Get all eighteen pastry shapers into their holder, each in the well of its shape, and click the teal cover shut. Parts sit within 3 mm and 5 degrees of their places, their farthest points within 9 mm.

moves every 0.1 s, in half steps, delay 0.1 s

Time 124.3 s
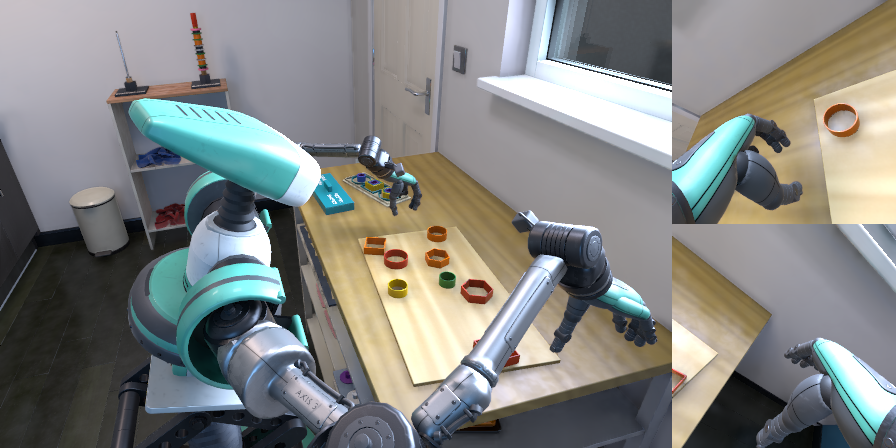C529 R590624378500600500597500525096t515488623i521606624m504606625r487607622l472604602e506607320 L542653542502600499415501447049t515485624i524421626m506421625r490460566l479461560e438612556

L525498395500502500500e567484486
L525498395e569480483
L525498397500502500500e574482477
L527500398e578488471
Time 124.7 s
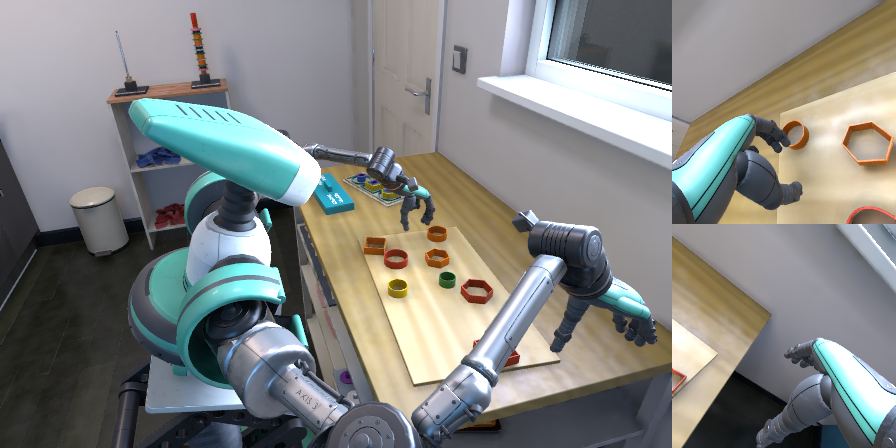C529 R590624378500600500597500525096t515488623i521606624m504606625r487607622l472604602e506607320 L548652519502600499415501448049t515485624i524421626m506421625r490460566l479461560e452609554

L527500398e580490465
L525500395500502500500e579486459
L525500395
L525498399500502500500
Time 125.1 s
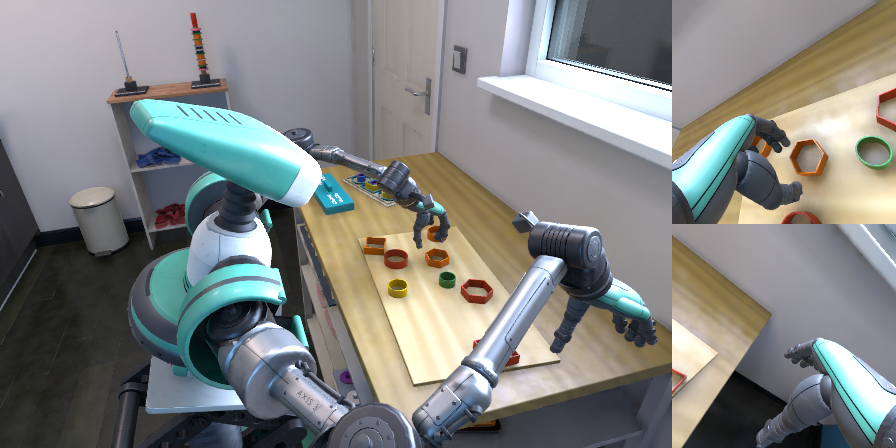C529 R590624378500600500597501525096t515488623i521606624m504606625r487607622l472604602e507607320 L554653497502600499414501449049t515485624i524421626m506421625r490460566l479461560e468606546

L522502407
L519504421
L516510435e543496459
L511514457
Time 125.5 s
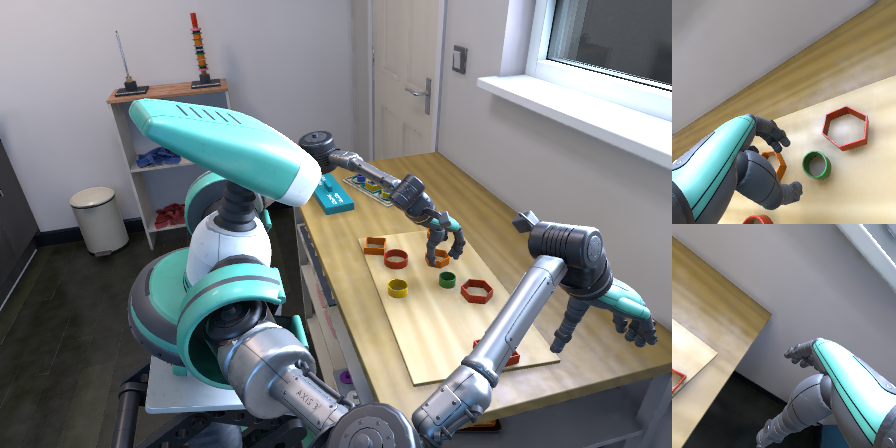C529 R590624378499600500597501525096t515488623i521606624m504606625r487607622l472604602e506607320 L558653479501600499414501449049t515485624i524421626m506421625r490460566l479461560e482605535

L506512474500502500500
L501506488
L500502496
hold
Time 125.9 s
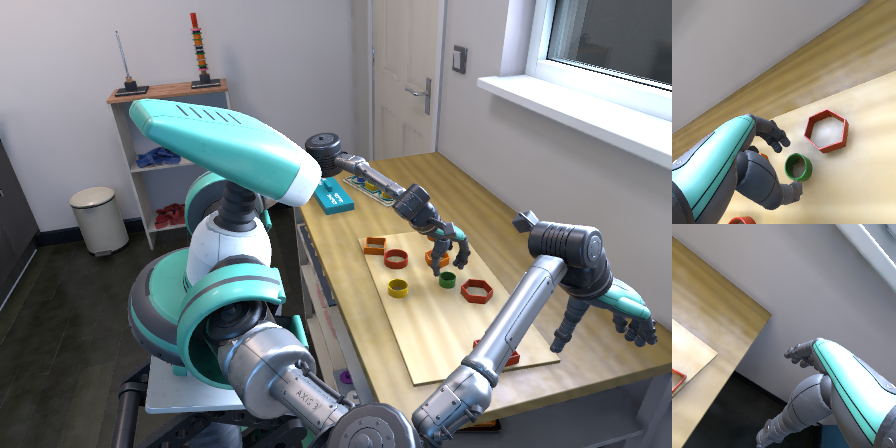C529 R590624378500600500597500525096t515488623i521606624m504606625r487607622l472604602e506607320 L559656474501600499413501450049t515485624i524421626m506421625r490460566l479461560e487605531

hold
L500512502
L500522502
L500528502
L500526500t500497500i500503500m500503500
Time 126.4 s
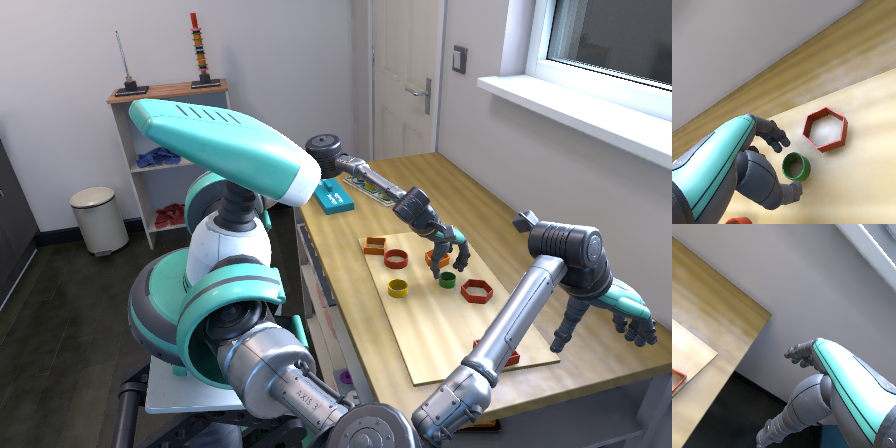C529 R590624378500600500597500525096t515488623i521606624m504606625r487607622l472604602e506607320 L560658474501600499413501450049t515485624i524421626m506421625r490460566l479461560e487607531

L500520500t500495500i500505500m500505500
L500514500t500495500i500505500m500505500
L500506500500498500500t500496500i500505500m500505500
Lt500496500i500505500m500505500
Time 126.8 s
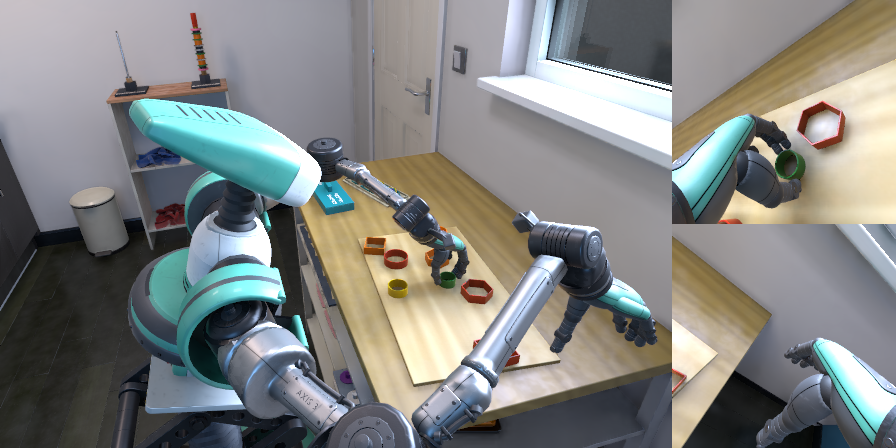C529 R590624378500600500597500525096t515488623i521606624m504606625r487607622l472604602e506607320 L560663474501600499413501450041t515481624i524425626m506426625r490460566l479461560e487609531

Lt500496500i500505500m500505500
Lt500501500i500506500m500501500
Lt500498500i500501500m500502500
L498496500m500502499r500500499l500500499
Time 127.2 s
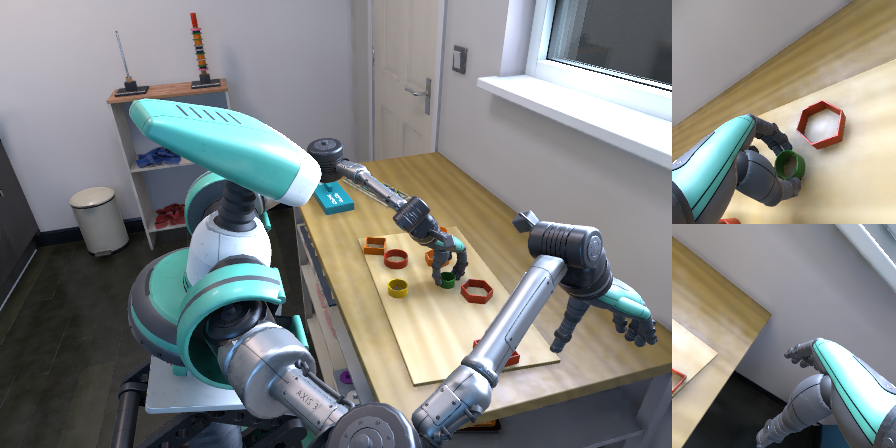C529 R590624378500600500597500525096t515488623i521606624m504606625r487607622l472604602e506607320 L560663474501600499414501449036t515480625i524430626m506429626r490460566l479461560e488609531

L498486500t500496499r500500498l500500498
L500474502m500501499
L497460512r500500498e489478507
L492452528
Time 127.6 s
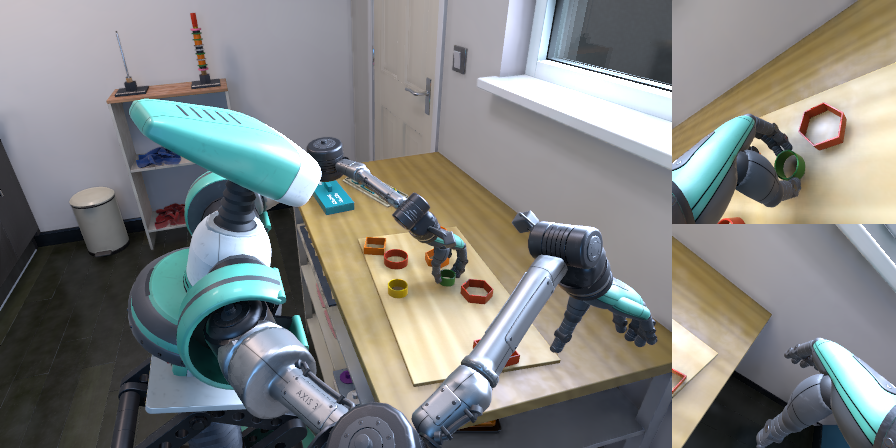C529 R590624378500600500597501525096t515488623i521606624m504606625r487607622l472604602e506607320 L560660474501600499414501449036t515480624i524430626m506429625r490460565l478461558e487608531

L482460555500498500500
L475476580500496502500
L469490598500494502500e432500558
L469496606500494500500e422506559
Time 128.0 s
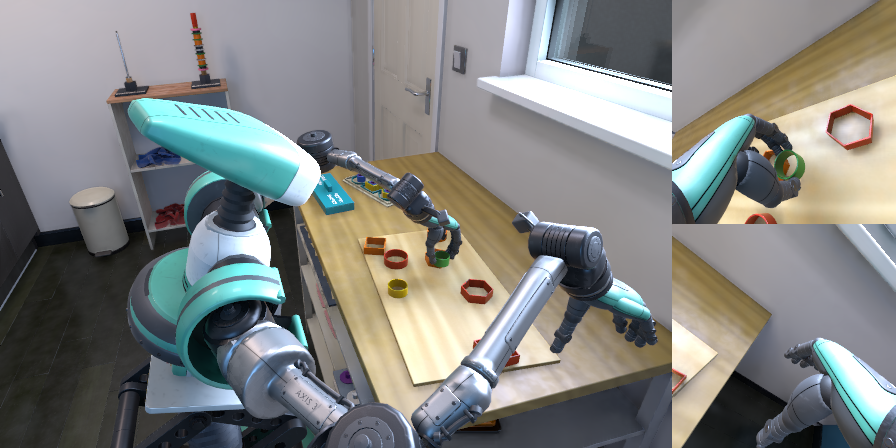C529 R590624377499600500597501525096t515488623i521606624m504606625r487607622l472604602e506607320 L556652485501600499415500448036t515480624i524429626m506429625r490460564l478461558e480605538

L467498608500496500500e418510553
L467498606500496500500e417512547
L467500606500494500500e417510539
L469502608500494502500e422514531
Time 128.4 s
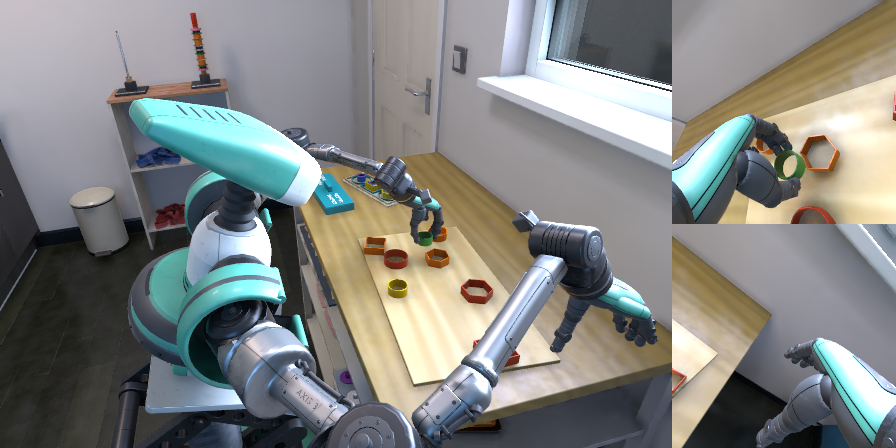C529 R590624378500600500597500525096t515488623i521606624m504606625r487607622l472604602e506607320 L550652507501600499416500445036t515480624i524429626m506429625r490460564l478461558e463607549

L469498608502494502500e420512527
L469498608502494500500e427514519
L469498606e425512515
L469500606500496500500
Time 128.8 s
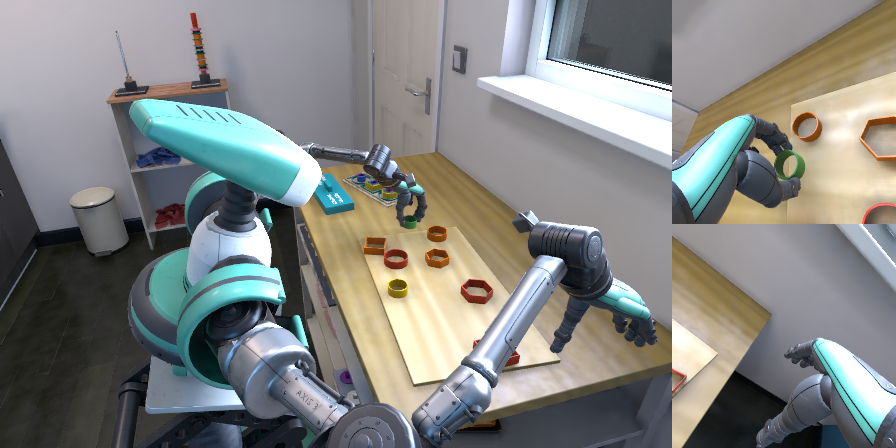C529 R590624378499600500597501525096t515488623i521606624m504606625r487607622l472604602e506607320 L543652530501600499419500441036t515480624i524429626m506429625r490460564l478461558e446610555

L469500606500494500500
L469500606500494500500
L469498608500494500500
L469498608502494500500
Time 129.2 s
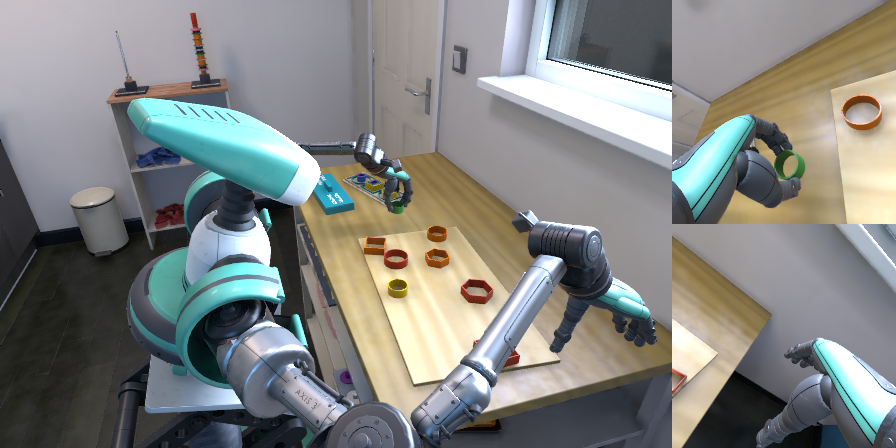C529 R590624378500600500597500525096t515488623i521606624m504606625r487607622l472604602e506607320 L536652553501600499421500439036t515480624i524429626m506429625r490460564l478461558e433612557

L469498608502494500500
L469500608
L469500608500496500500
L469498608500494498500
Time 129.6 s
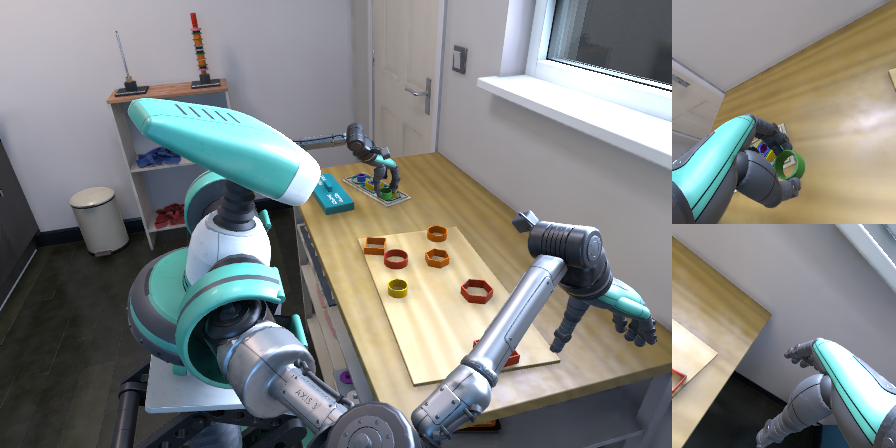C529 R590624378500600500597500525096t515488623i521606624m504606625r487607622l472604602e506607320 L529652576500600500423500436036t515480624i524429626m506429625r490460564l478461558e426614556

L469498608500494498500
L469500608502494500500
L469498608502494500500
L469498606502494500500
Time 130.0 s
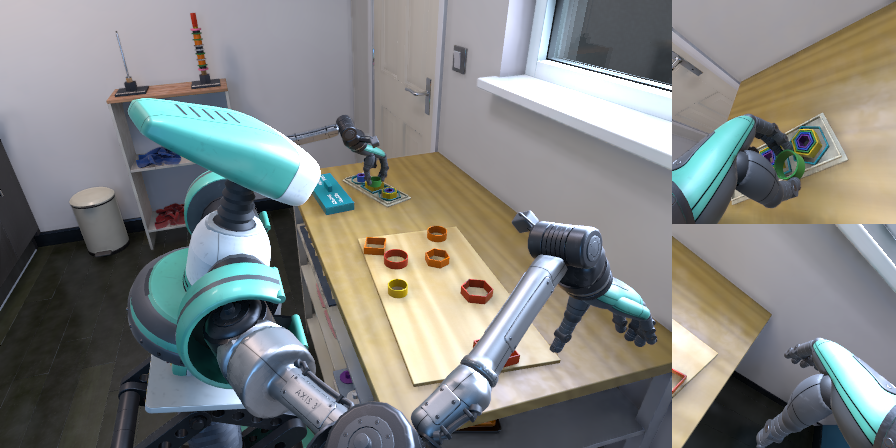C529 R590624378500600500597500525096t515488623i521606624m504606625r487607622l472604602e506607320 L522652599500600499426500433036t515480624i524429626m506429625r490460564l478461558e424614556

L469500602500494500500
L472500596
L476506583502496500500e532492504
L482510567502496500500e530492500
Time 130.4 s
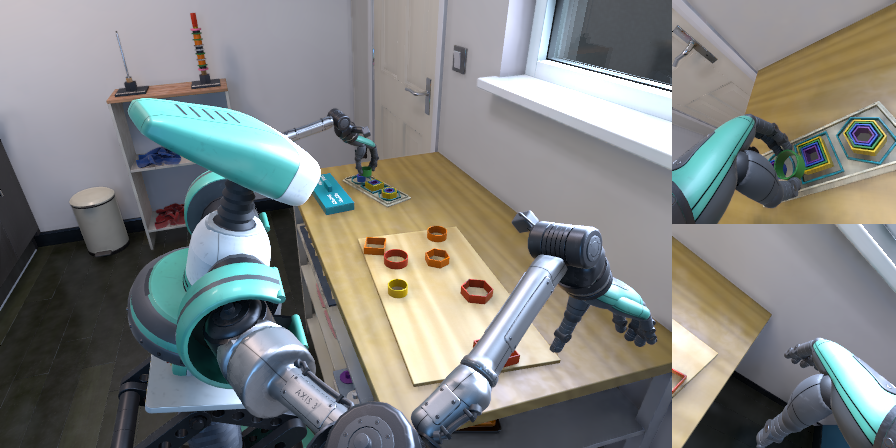C529 R590624378500600500597500525096t515488623i521606624m504606625r487607622l472604602e506607320 L515652620500600499428499430036t515480624i524429626m506429625r490460564l478461558e429614557

L487512547
L492514528
L497508512
L498502504
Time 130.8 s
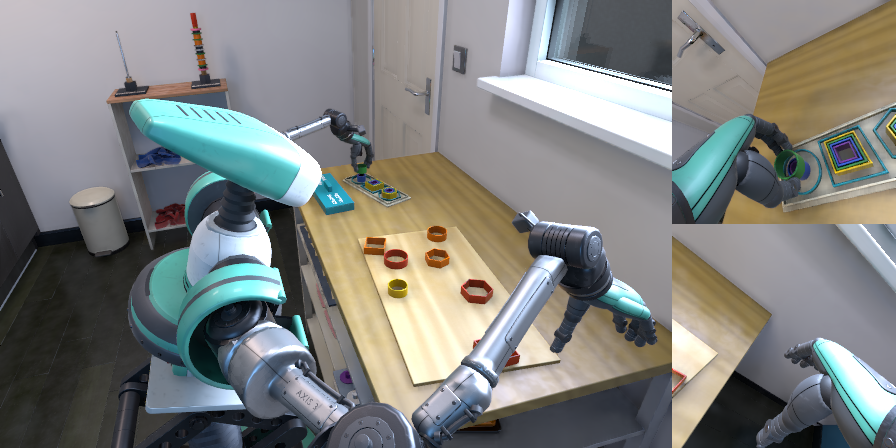C529 R590624378500600500597500525096t515488623i521606624m504606625r487607622l472604602e506607320 L512655631500600499429499429036t515480624i524429626m506429625r490460564l478461558e435613557

hold
hold
L500506500498498496500
L500510500495498492500
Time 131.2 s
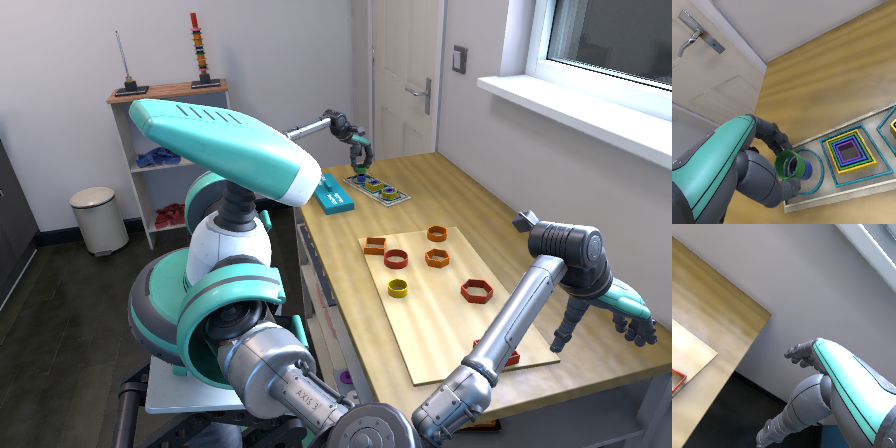C529 R590624378500600500597500525096t515488623i521606624m504606625r487607622l472604602e506607320 L512656632500600499429500429036t515480624i524429626m506429625r490460564l478461558e435613557

L500512500496500494500
L500510500
L500510500
L498510500
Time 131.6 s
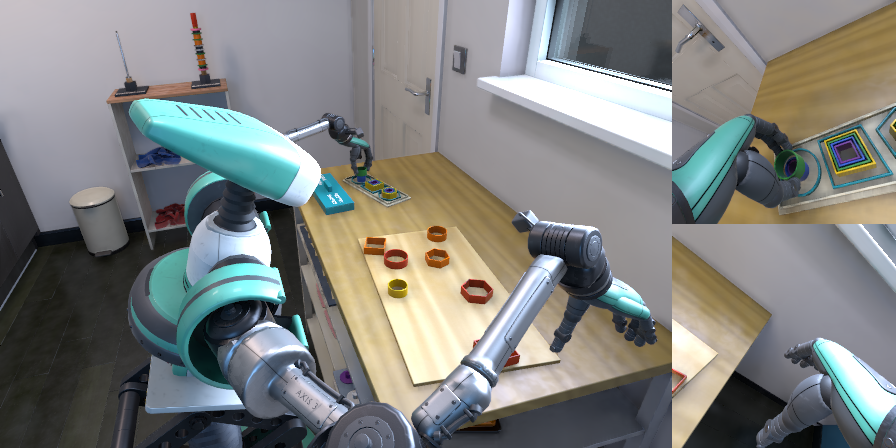C529 R590624378500600500597500525096t515488623i521606624m504606625r487607622l472604602e506607320 L512658632504600497430501429036t515480624i524429626m506429625r490460564l478461558e434614557

L498514500
L500516500
L500516500
L500516498
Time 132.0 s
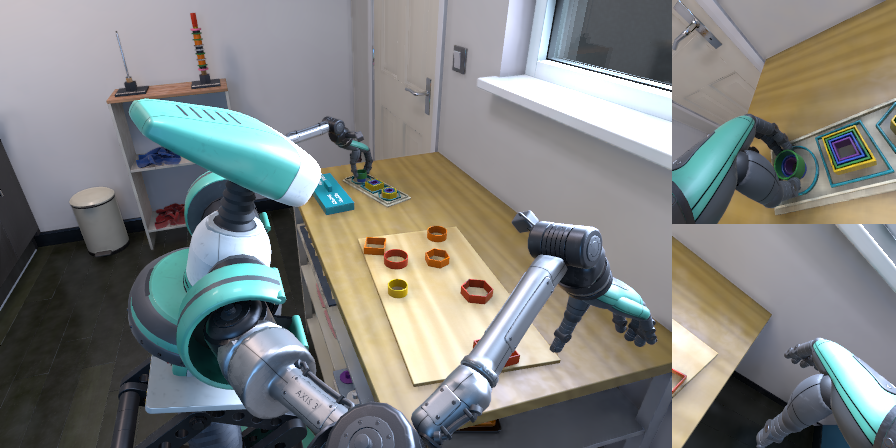C529 R590624378500600500597500525096t515488623i521606624m504606625r487607622l472604602e506607320 L512661632503600498430501429036t515480624i524429626m506429625r490460564l478461558e434614557

L500514498
L500510500
L500506500
L500504500
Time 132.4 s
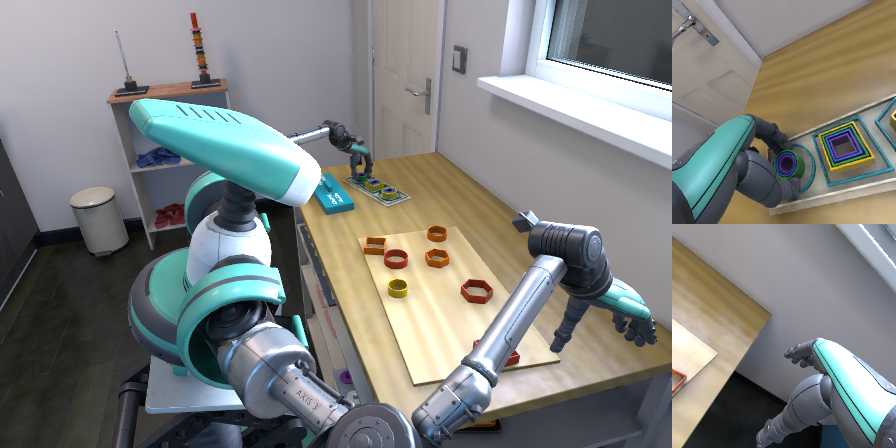C529 R590624378500600500597500525096t515488623i521606624m504606625r487607622l472604602e506607320 L512664632503600498430501429036t515480624i524429626m506429625r490460564l478461558e434615557

hold
hold
Lt501498500m500501500
L498498500t500499500
Lt500501500i500499500m500499500
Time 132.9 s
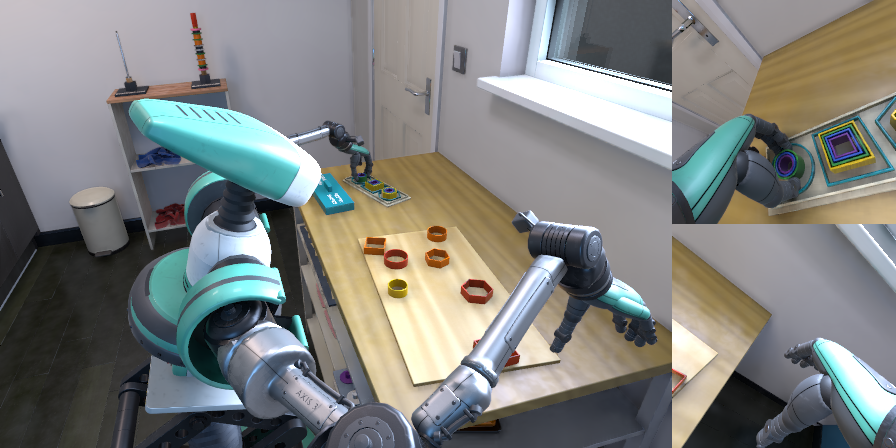C529 R590624378500600500597500525096t515488623i521606624m504606625r487607622l472604602e506607320 L512664632503600498430501429036t515480624i524429626m506429625r490460564l478461558e434615557

Lt500501500i500498500m500498500
Lt500502500i500497500m500498500
L500498500t500503500i500497500m500497500
L500488500t500505500i500493500m500494500r500500501l500500501
L500474498t500501500i500497500m500497500r500500502
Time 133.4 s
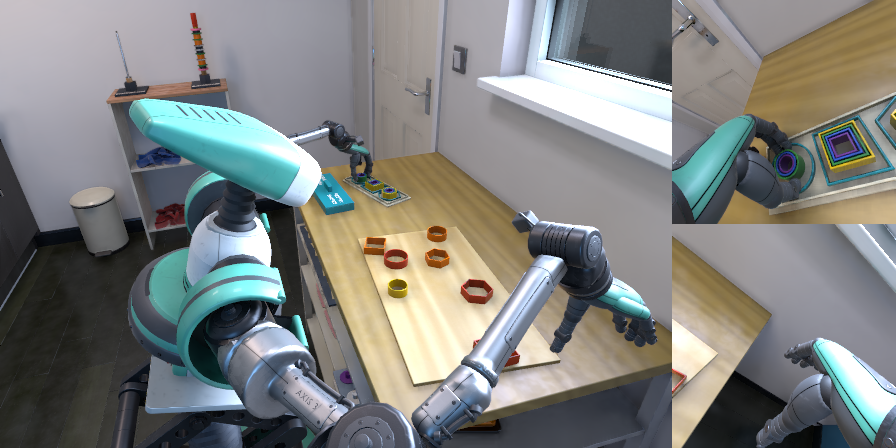C529 R590624378500600500597500525096t515488623i521606624m504606625r487607622l472604602e506607320 L512664632503600498430501429041t515482624i524427626m507427625r490460564l478461558e433615557

L501458488t500505500i500493500m500493500
L502450474500502500500l501500501
L504456444500504500500
L508470414500504500500
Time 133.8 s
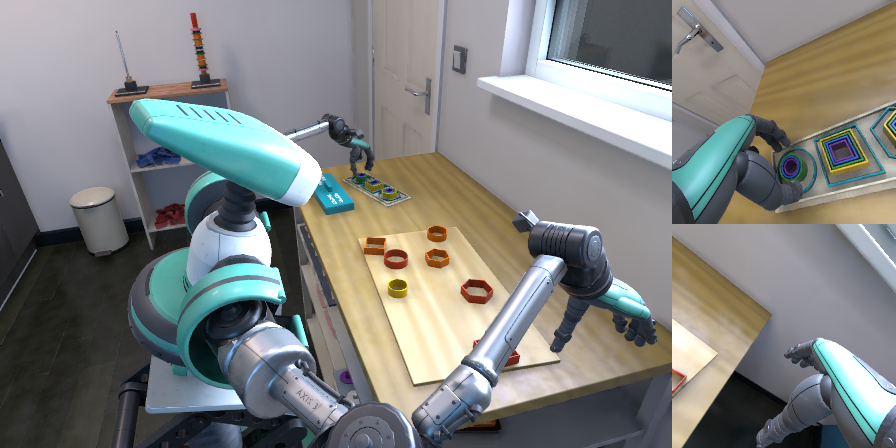C529 R590624378500600500597501525096t515488623i521606624m504606625r487607622l472604602e506607320 L512657629504600498429501429053t515487624i524419626m507419625r490460565l478461559e431614557

L509486396500504500500
L509494388498506502500
L510500384498506502500
L510502384498506502500
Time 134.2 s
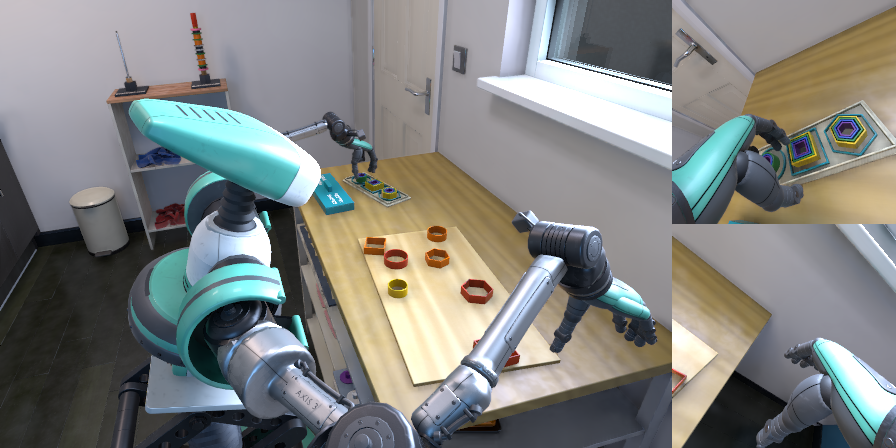C529 R590624378499600500597501525096t515488623i521606624m504606625r487607622l472604602e506607320 L514653609504600498427501432056t515488624i524418626m507418625r490460566l479461559e420615556

L510502384500506500500
L510502384500506500500
L510502384498506502500
L512500387498506502500
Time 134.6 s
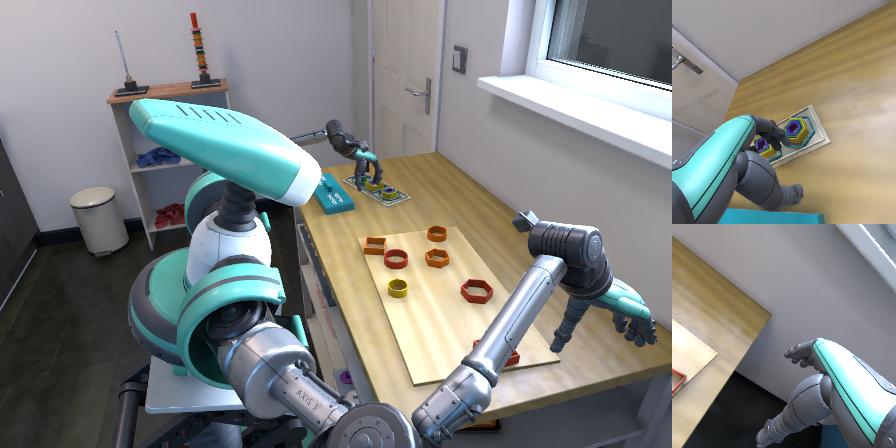C529 R590624378499600500597501525096t515488623i521606624m504606625r487607622l472604602e506607320 L517653585503600499424502435056t515488624i524418626m507418625r490460566l479461559e414615554

L512500387
L510500384498504502500
L510500386500506502500
L510500386500506502500
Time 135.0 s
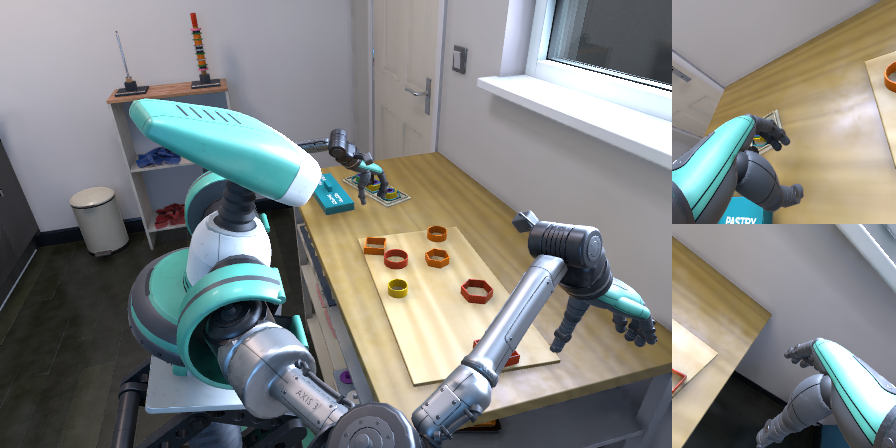C529 R590624378500600500597501525096t515488623i521606624m504606625r487607622l472604602e506607320 L519652561503600498422501437056t515488624i524418626m507418625r490460566l479461559e414615555

L512500387500506500500
L511500389498506500500
L509500388498506502500e560488508
L509500388500506502500e570482507
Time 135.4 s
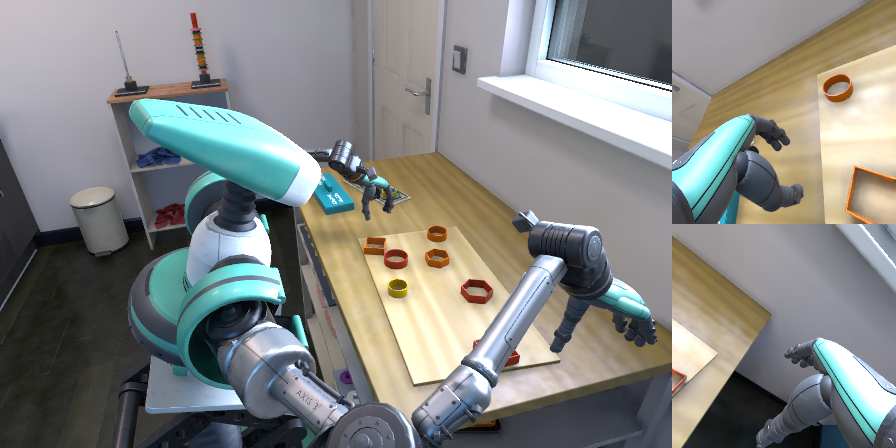C529 R590624378500600500597500525096t515488623i521606624m504606625r487607622l472604602e506607320 L522653537503600499420501440056t515488624i524418626m507418625r490460566l479461559e422615556

L509498388e576478503
L509502388500504502500
L511498389500506502500
L509500388500506502500
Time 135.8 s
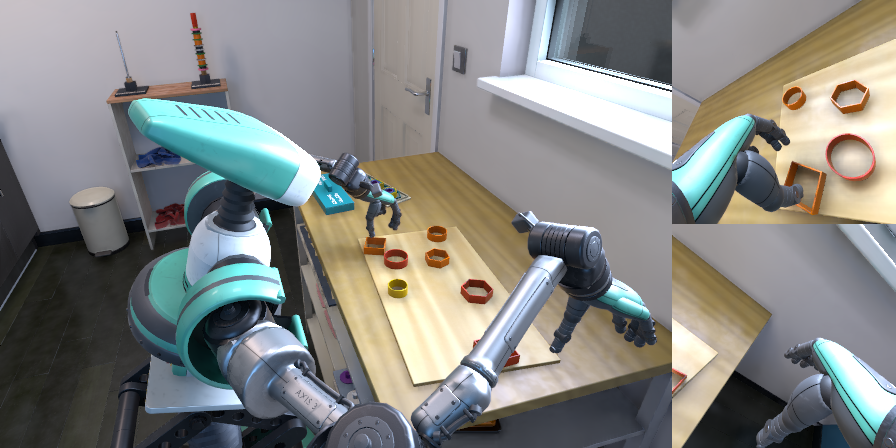C529 R590624378500600500597500525096t515488623i521606624m504606625r487607622l472604602e506607320 L524653514502600499418501443056t515488624i524418626m507418625r490460566l479461559e438611556

L509500388500506500500e606476469
L511500389500506500500
L511500393500506500500
L511500398
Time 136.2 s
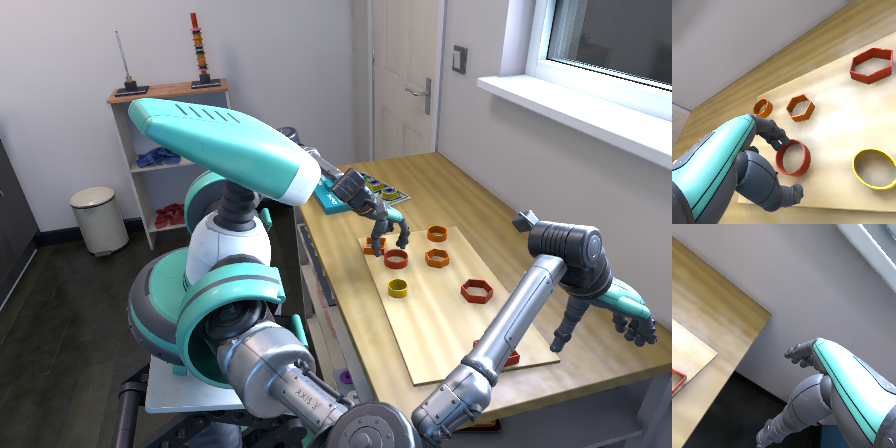C529 R590624378500600500597500525096t515488623i521606624m504606625r487607622l472604602e506607320 L527653490502600499416501446056t515488624i524418626m507418625r490460566l479461559e461606550

L508504414500504500500e580488447
L507510430e561490454
L505512454500502500500
L502512472
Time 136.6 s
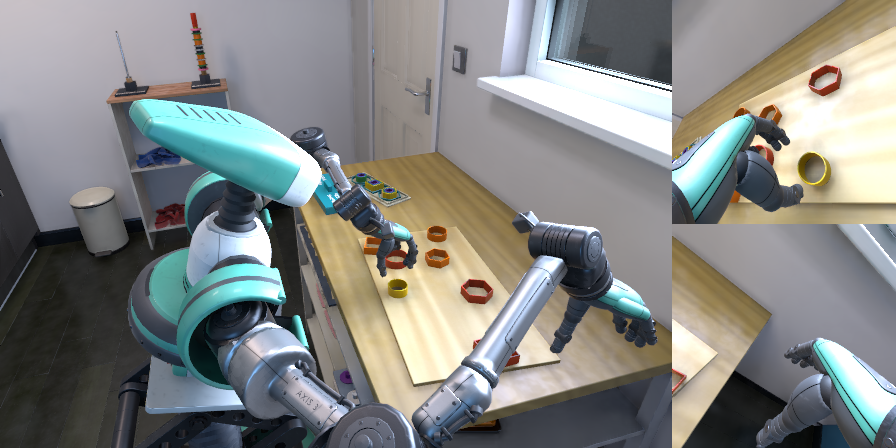C529 R590624378499600500597501525096t515488623i521606624m504606625r487607622l472604602e506607320 L529654471501600499414501449056t515488624i524418626m507418625r490460566l479461559e478604539

L501510488
L500504496498502500500
hold
hold
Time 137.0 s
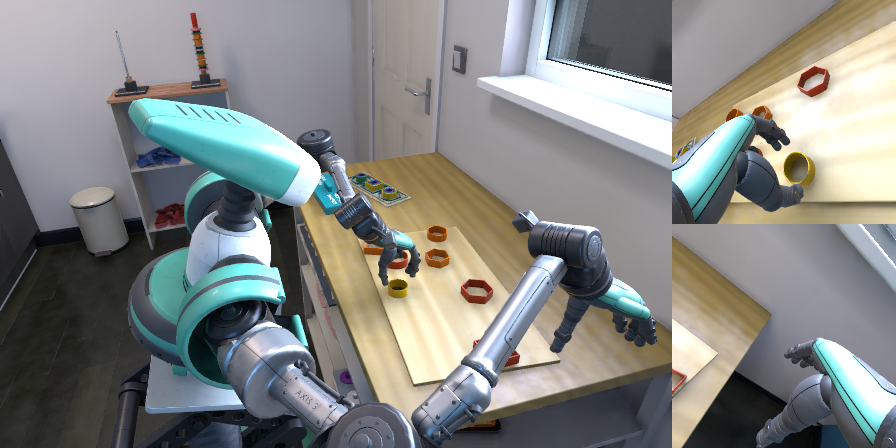C529 R590624378500600500597500525096t515488623i521606624m504606625r487607622l472604602e506607320 L529656467501600499414501449056t515488624i524418626m507418625r490460566l479461559e482604536

hold
hold
L498510500
L498520498502498500500
L498526498
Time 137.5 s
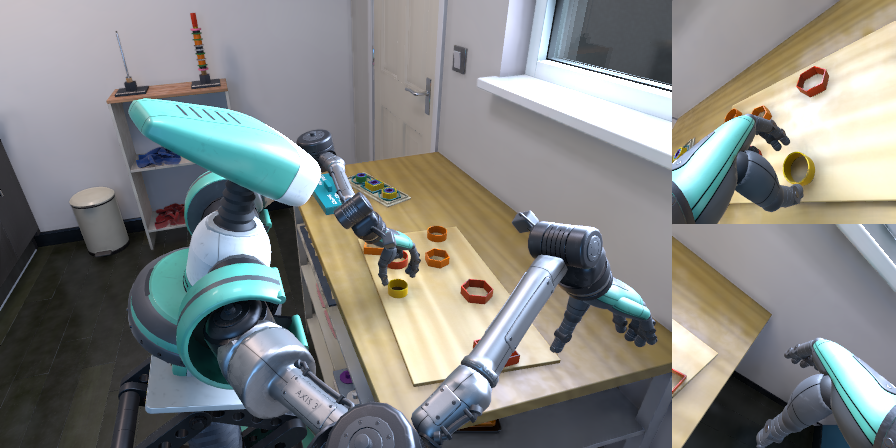C529 R590624378500600500597500525096t515488623i521606624m504606625r487607622l472604602e506607320 L529656467501600499414501450056t515488624i524418626m507418625r490460566l479461559e481605536

L500526500t500496500i500502500m500503500
L500520500t500493500i500504500m500505500
L500512500i500505500m500505500
Li500506500m500505500
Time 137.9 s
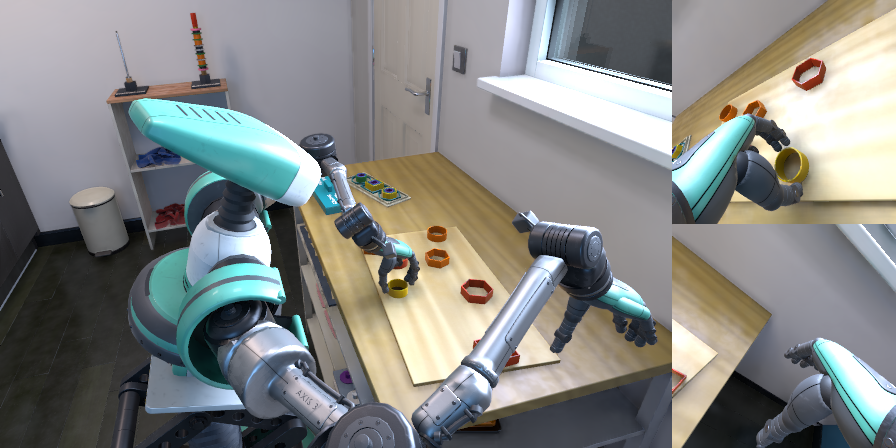C529 R590624378500600500597501525096t515488623i521606624m504606625r487607622l472604602e506607320 L529662467501600500414501449050t515485624i524420626m507420625r490460566l479461559e483607536

Lt500497500i500506500m500505500
Lt500501500i500507500m500501500
Lt500499500i500502499m500501499
Lr500500499l500500499
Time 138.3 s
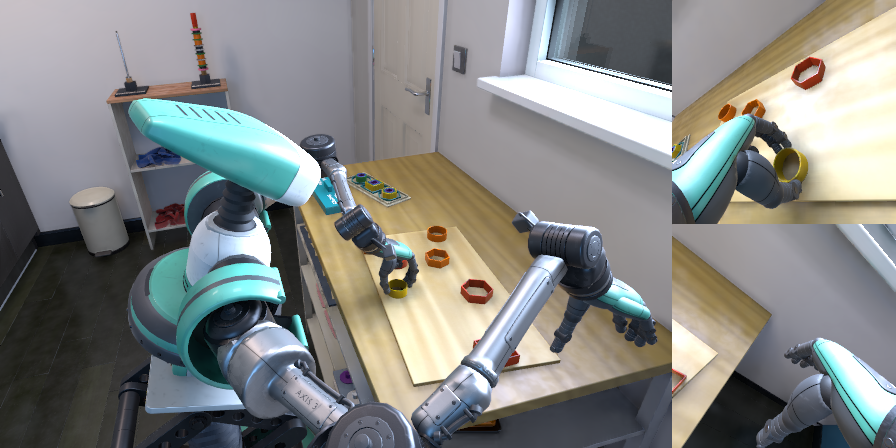C529 R590624378500600500597500525096t515488623i521606624m504606625r487607622l472604602e506607320 L529662467501600500414501449043t515483624i524426626m507425626r490460566l479461559e483608536

L500498500
L500488500m500501500r500500498l500500498
L500474502
L499460512
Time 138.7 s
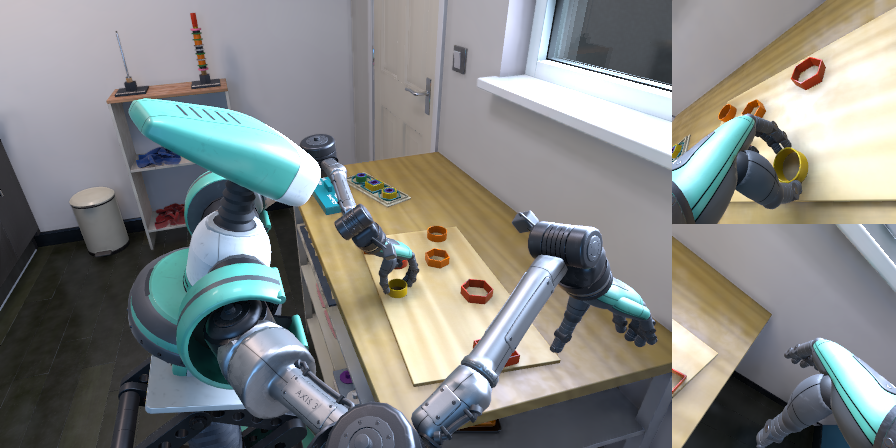C529 R590624378500600500597501525096t515488623i521606624m504606625r487607622l472604602e506607320 L529662467501600499414501449044t515484624i524426625m506425625r490460564l479461558e483607536

L496452528e473476518
L492460558500498502500e447482541
L490474584500496502500e426498553
L489488604500494500500e406512562
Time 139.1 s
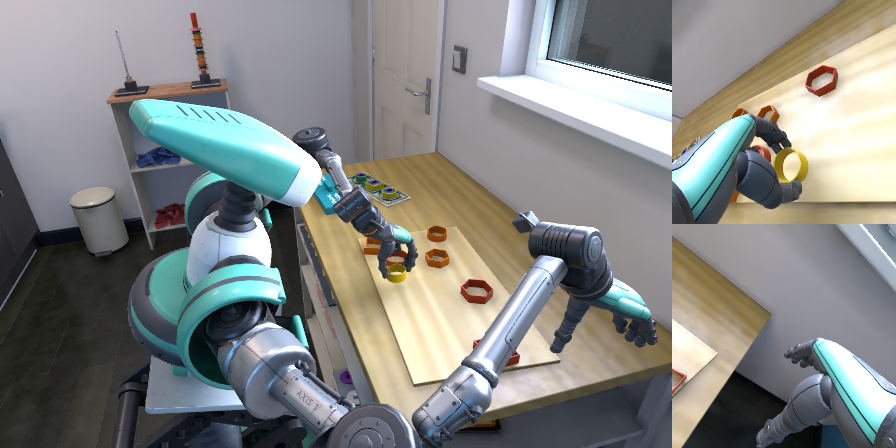C529 R590624377499600500597501525096t515488623i521606624m504606625r487607622l472604602e506607320 L529653473501600499414501449044t515484624i524426625m506425625r490460564l479461557e477604540

L489496609e396514555
L489500611500496500500
L489500611500494500500
L489500611500494500500
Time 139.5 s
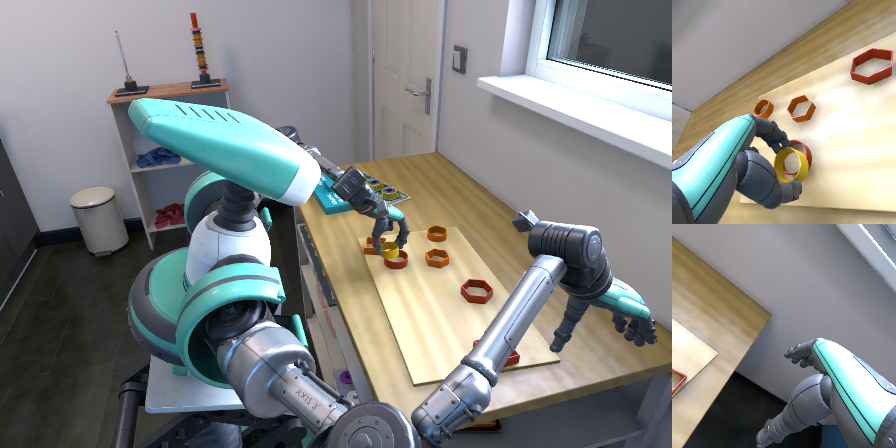C529 R590624378500600500597500525096t515488623i521606624m504606625r487607622l472604602e506607320 L526652496501600499416500446044t515484624i524426625m506425625r490460564l479461557e455607552

L489498611500494500500
L489498611
L491500612502496500500
L491500612502494500500
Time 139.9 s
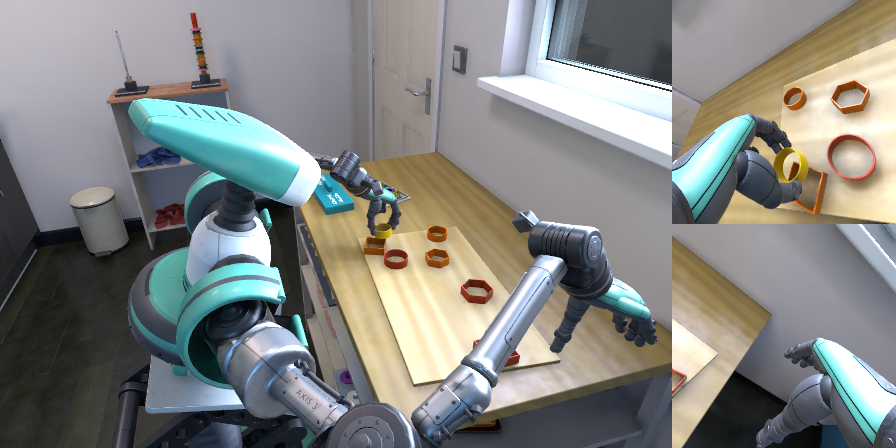C529 R590624378500600500597500525096t515488623i521606624m504606625r487607622l472604602e506607320 L524652520501600499418500443044t515484624i524426625m506425625r490460564l479461557e434612557

L491498612500494500500
L489498611500494500500
L489498611500494500500
L491498612500494498500
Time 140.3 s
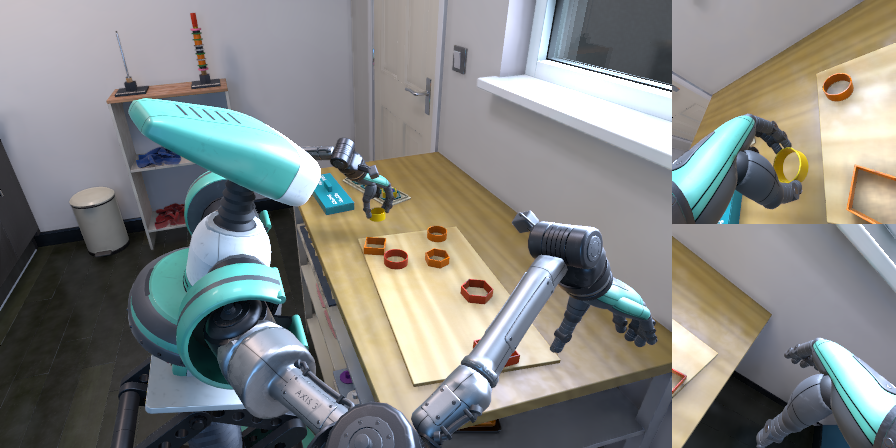C529 R590624378500600500597500525096t515488623i521606624m504606625r487607622l472604602e506607320 L521652544500600499420500439044t515484624i524426625m506425625r490460564l479461557e421614556

L491500612500494498500
L490500614502494500500
L490498614
L491498612502496500500
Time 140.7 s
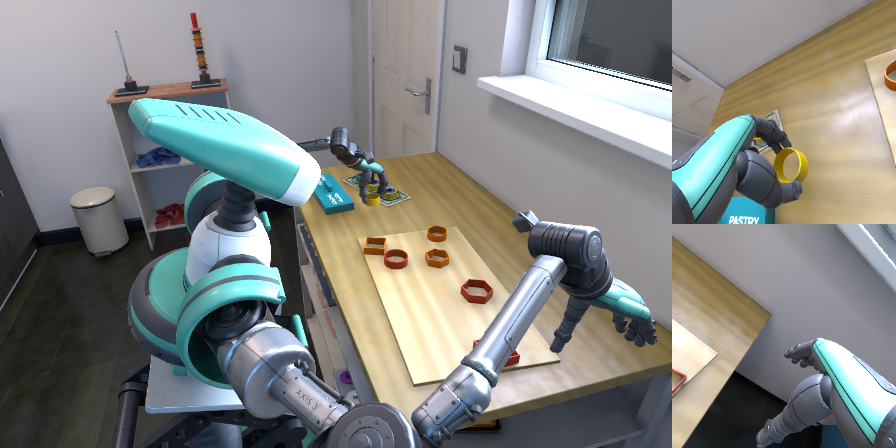C529 R590624378500600500597500525096t515488623i521606624m504606625r487607622l472604602e506607320 L519652568500600499423500436044t515484624i524426625m506425625r490460564l479461557e415615555

L489498611500494498500
L488498613500494498500
L490498614502494500500
L491500612502494500500
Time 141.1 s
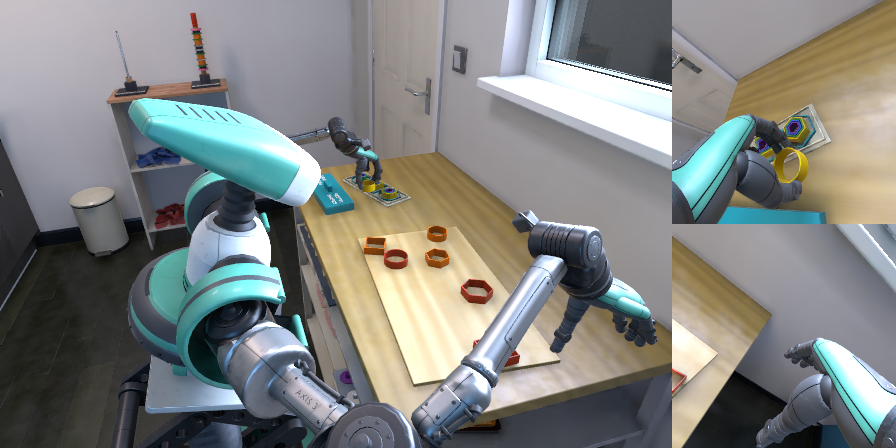C529 R590624378500600500597500525096t515488623i521606624m504606625r487607622l472604602e506607320 L516652591500600499425499434044t515484624i524426625m506425625r490460564l479461557e416615555

L491500612502494500500
L489500607
L491500602502496498500e548492507
L492504588502494498500e548490505
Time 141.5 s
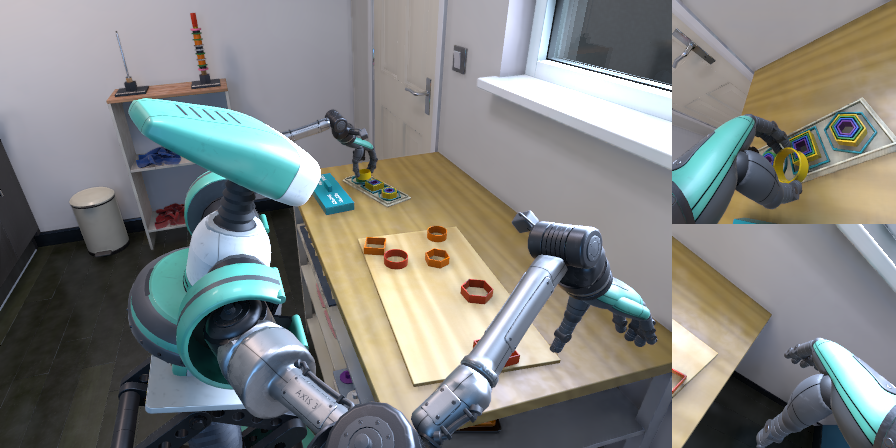C529 R590624378500600500597500525096t515488623i521606624m504606625r487607622l472604602e506607320 L514652615499600499427499431044t515484624i524426625m506425625r490460564l479461557e424614556

L495508570e544490503
L497516546
L500514528502498500500
L499508512
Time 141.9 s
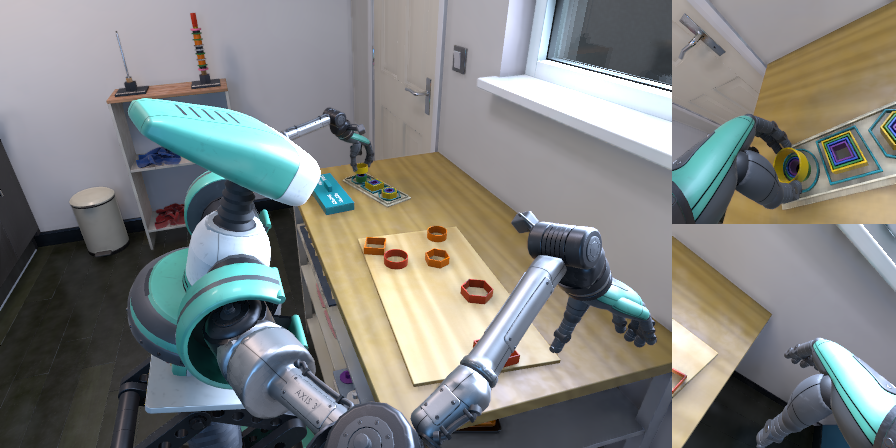C529 R590624378499600500597501525096t515488623i521606624m504606625r487607622l472604602e506607320 L512654630500600499429500429044t515484624i524426625m506425625r490460564l479461557e433613557

L498502504
hold
hold
L502504498502500506500
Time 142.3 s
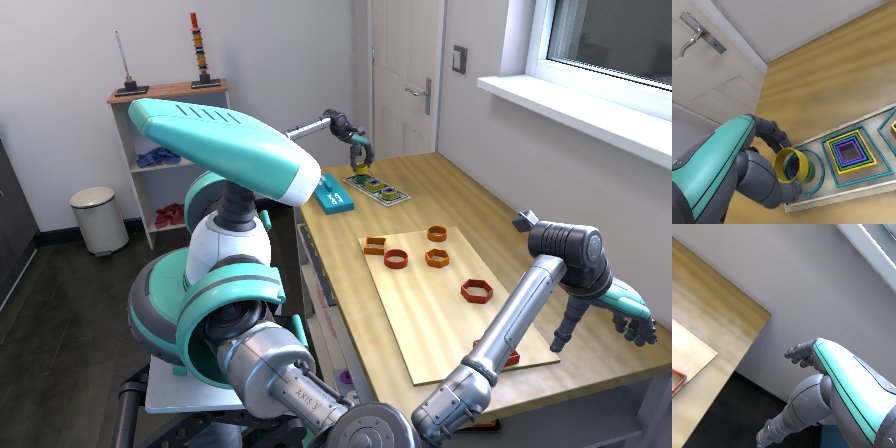C529 R590624378500600500597500525096t515488623i521606624m504606625r487607622l472604602e506607320 L512655632500600500430500429044t515484624i524426625m506425625r490460564l479461557e435613557

L502510498501500510500
L502512500
L502510500
L500510500
